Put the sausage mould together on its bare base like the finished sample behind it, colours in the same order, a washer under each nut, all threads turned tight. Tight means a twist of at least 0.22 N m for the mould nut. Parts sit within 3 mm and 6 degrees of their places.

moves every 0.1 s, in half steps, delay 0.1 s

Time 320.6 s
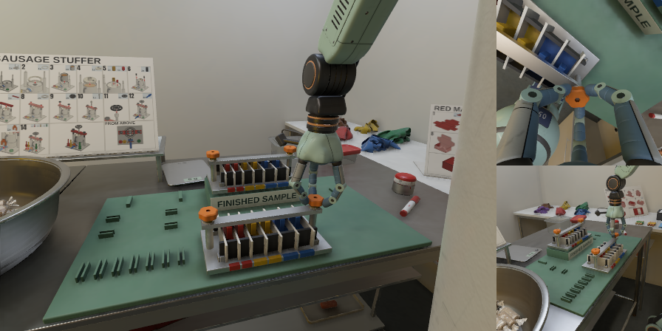C520 R536565371500600501592499538028t500478646i516509645m477514647e548439311

hold
Ri486494492m524471480
Ri490490494
Rt500515493i494492496m519479487
Rt500505498i497499499m505493498
Rt500499500i500502500m499501500
Rt500497500i502503500m497501500
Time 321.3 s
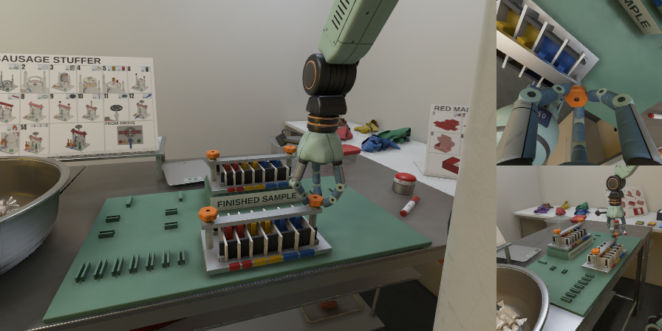C520 R536565371501600501592499539030t500476646i509517644m477513647e548439311

Rt500495500i505503500m495502500
Rt500485500i520507501m488505499
Rt500489500i520502501
Rt500493500i516499501m495503499
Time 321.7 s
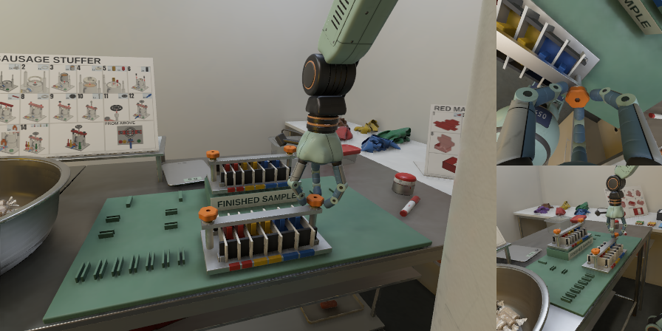C520 R536565371500600501592499538045t500469646i516522645m471516647e548439311

Ri508497501m500501500
Ri503498501
R500494500
R501474496500504500500i501499500
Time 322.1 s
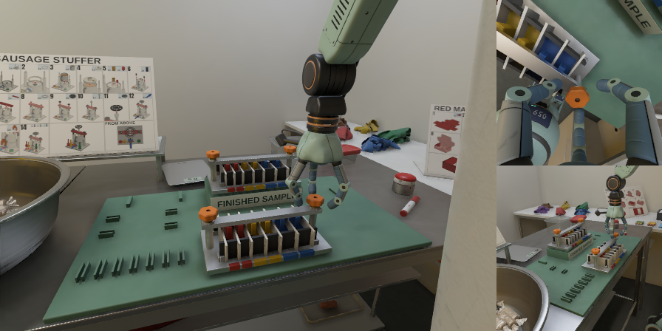C520 R536565371500600501592499538060t500462646i532520646m467519646e548439311

R503450490
R508430478
R509420466499502502500
R510420459
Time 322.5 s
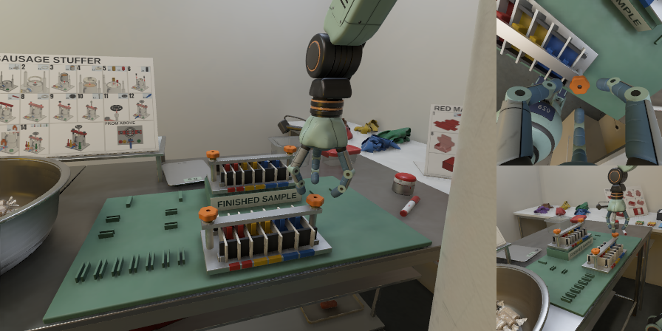C520 R536555368500600501593499536060t500462646i533519646m467519647e550437301

R512428460
R509446466
R507468475
R503486487
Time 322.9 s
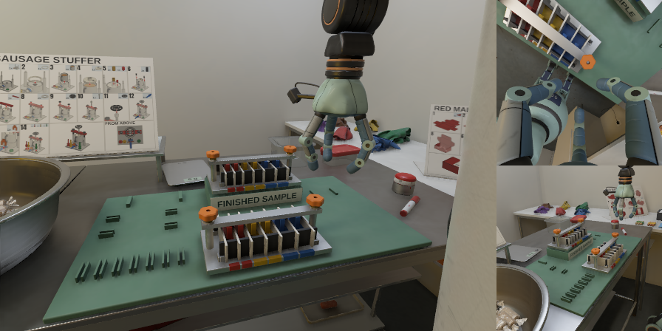C520 R539539360499600501593500536060t500462646i533519646m467519647e554434284

hold
hold
hold
hold
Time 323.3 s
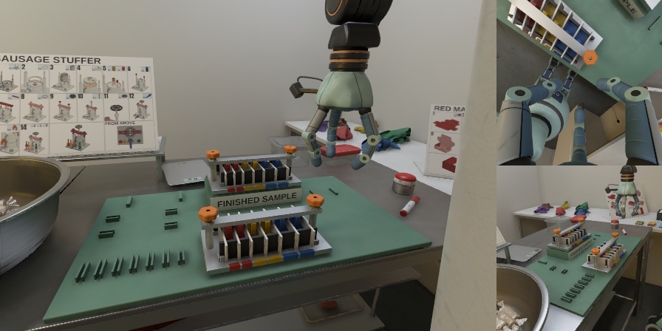C520 R539538358500600501593500536060t500462646i533519646m467519647e555434281

hold
hold
hold
hold
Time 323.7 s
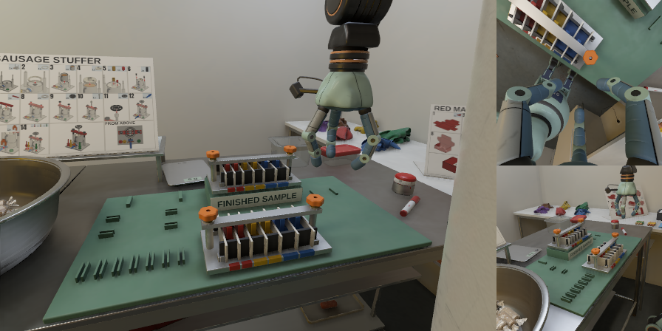C520 R539538358500600500593500536060t500462646i533519646m467519647e555434282

hold
hold
hold
hold
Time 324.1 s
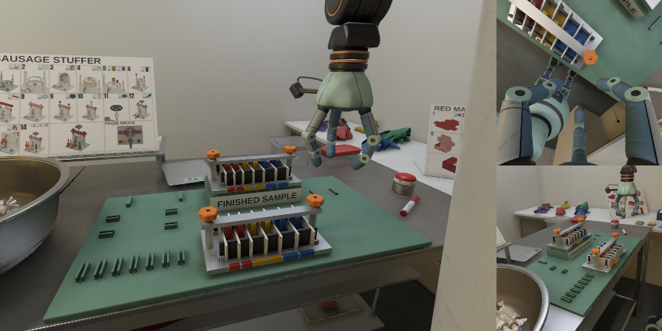C520 R539538358500600500593500536060t500462646i533519646m467519647e555434282

done
